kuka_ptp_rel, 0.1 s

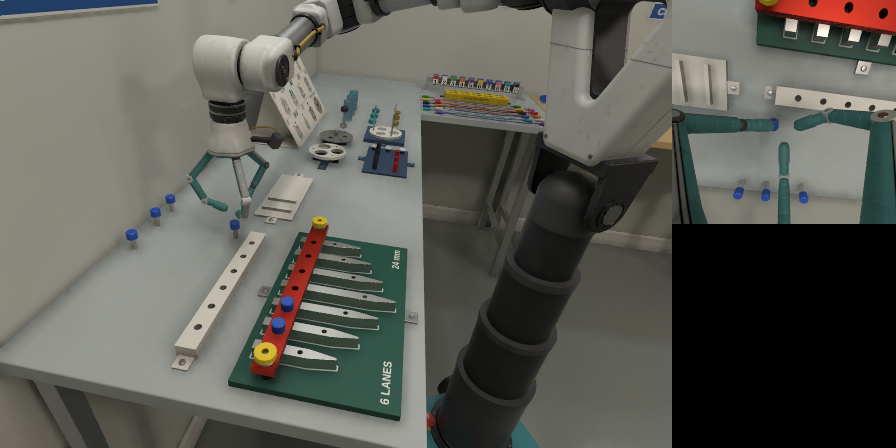R joints 66 60 -87 115 72 -79 18, 498 -285 56, 0 1 -100, 78 63 1, 30, tips 0 -21 168, 19 10 167, -19 11 167. Torso joints 474. Base. Camera 539 383 473, -30 -79 -54, -95 31 7

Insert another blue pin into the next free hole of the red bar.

PTP_REL {A1 -0.42, A2 -0.17, A3 -0.13, A4 -0.67, A5 -0.32, A6 0.51, A7 -0.36}
GRIP(29.7)
